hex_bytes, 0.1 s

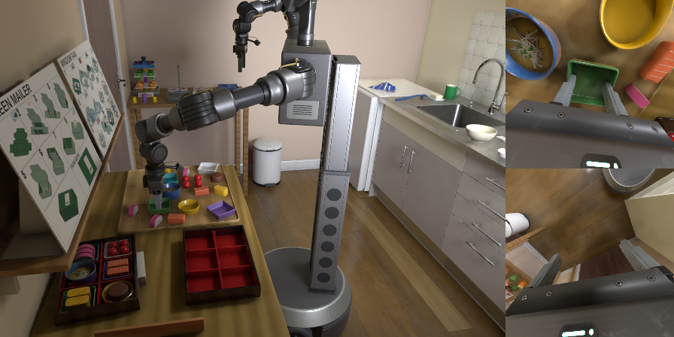R -51 405 2069, 0 100 0, -11 0 -99, 110. L -326 727 1201, 0 100 0, 17 0 -99, 50. Base. Camera 753, 1 43 90, 100 -2 0

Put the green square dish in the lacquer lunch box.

8008008008008008000008048077B5800800800824800800800
